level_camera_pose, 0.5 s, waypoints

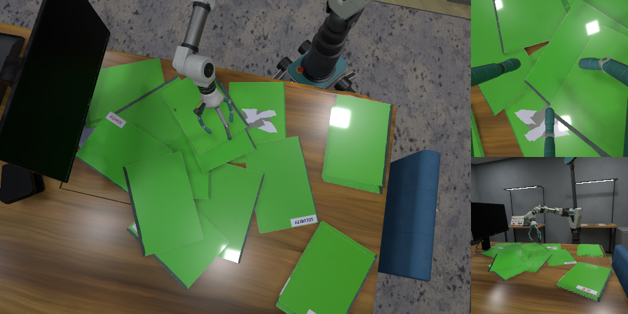R -38 1278 436, 24 88 -41, -44 48 76, 94, tips 0 -53 200, 46 27 199, -46 27 200. Base. Camera 1418, 1 97 25, 100 -1 0
R490820359524588459456548576094t500500500i500500500m500500500 B500500500

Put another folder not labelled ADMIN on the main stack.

R491820358524588459456547576094t500500499 B500503500
